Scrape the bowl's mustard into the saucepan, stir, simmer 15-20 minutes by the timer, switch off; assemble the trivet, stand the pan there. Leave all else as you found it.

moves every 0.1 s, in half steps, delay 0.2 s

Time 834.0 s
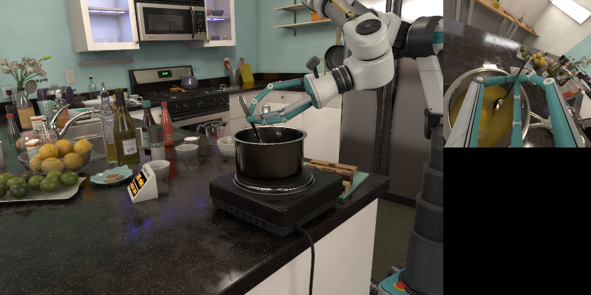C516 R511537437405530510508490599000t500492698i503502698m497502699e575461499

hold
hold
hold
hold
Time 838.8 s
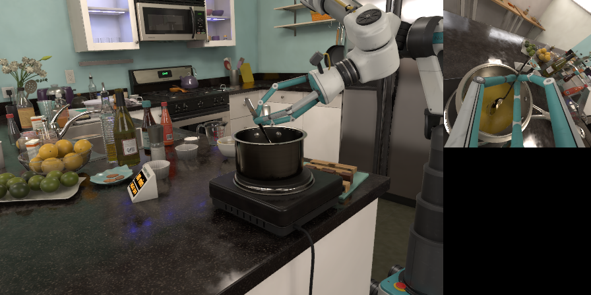C516 R518538439410543511506486599000t500492698i503502698m497502699e573458505

R460492460478498536500
R478494440462498520500
R501500432456498500500
R534504441462498476500
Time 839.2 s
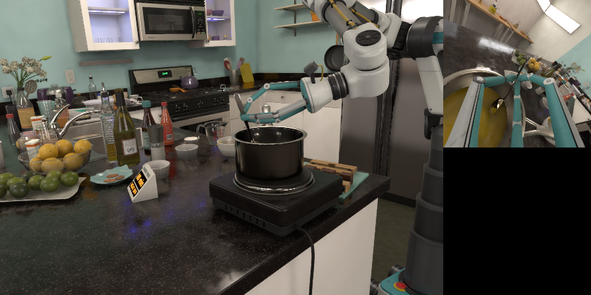C516 R509536438404525511508489599000t500492698i503502698m497502699e575463499

R562506462478498460500
R574504503503496454500
R568502543526496458500
R535498576544496478500
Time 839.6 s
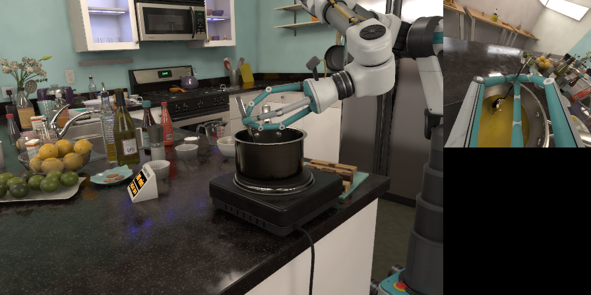C516 R514538429408538505508506599000t500492698i503502698m497502699e573462502

R501496589550498499500
R465492571544498522500
R444490543530498537500
R452490517517498532500
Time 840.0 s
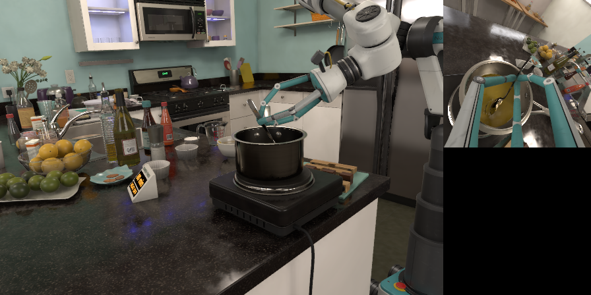C516 R519539440412546512505484599000t500492698i503502698m497502699e573458507

hold
hold
hold
hold
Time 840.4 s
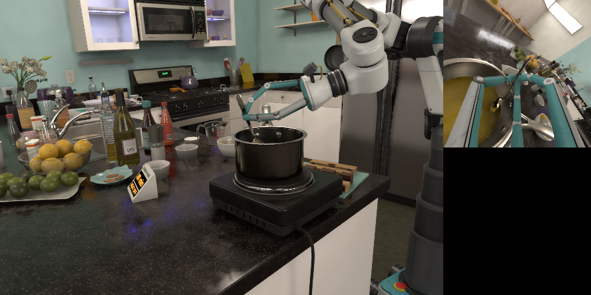C516 R512537444406531516508475596000t500492698i503502698m497502699e574459504

R502498498
hold
hold
hold
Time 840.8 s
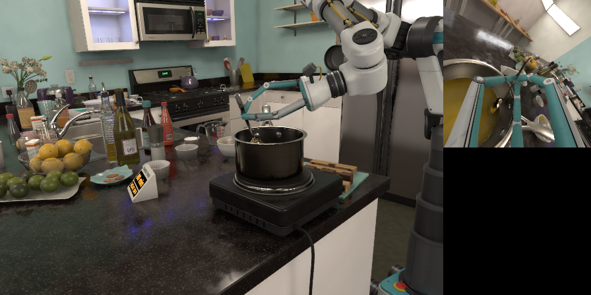C516 R511537445406530516508475596000t500492698i503502698m497502699e574460504

hold
hold
hold
hold
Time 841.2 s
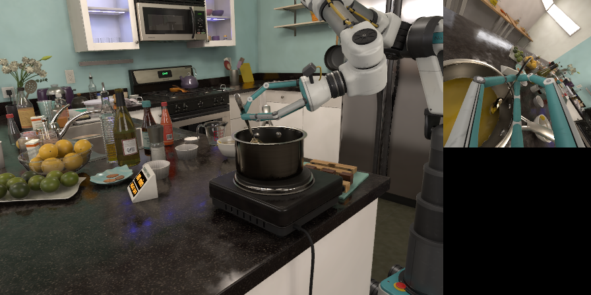C516 R511537445406530516508475596000t500492698i503502698m497502699e574460504

hold
hold
hold
R500496482491498505500
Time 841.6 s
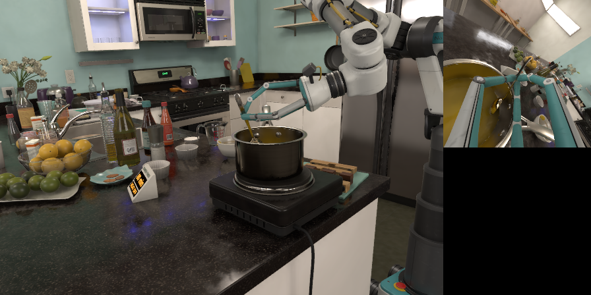C516 R511537445406530516508475596000t500492698i503502698m497502699e574460504

R498494462479498508500
R506496436464498502500
R520500424453500491500e499514490
R541504430454500475500e493508505
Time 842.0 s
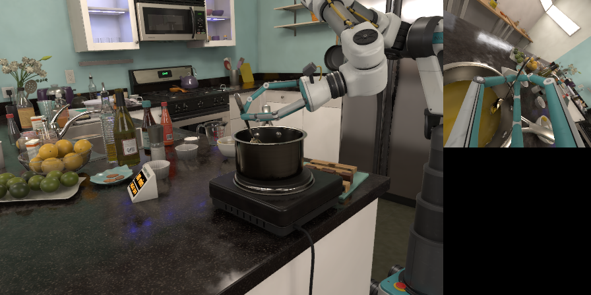C516 R511537441405529513508481598000t500492698i503502698m497502699e574461502

R554506445465500466500
R548502485489498471500
R526498521510498485500
R489494547527498509500
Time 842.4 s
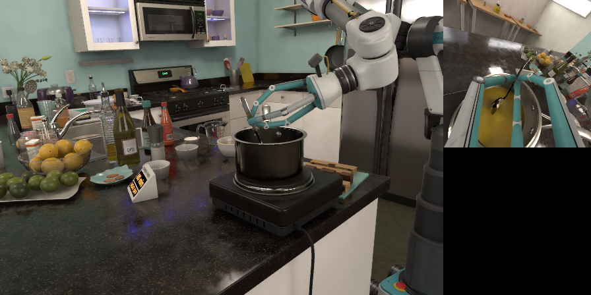C516 R517539430410543505507503600000t500492698i503502698m497502699e573462503

R458490554533500529500
R444490537528500543500
R446490513514500546500
R467492489497500530500
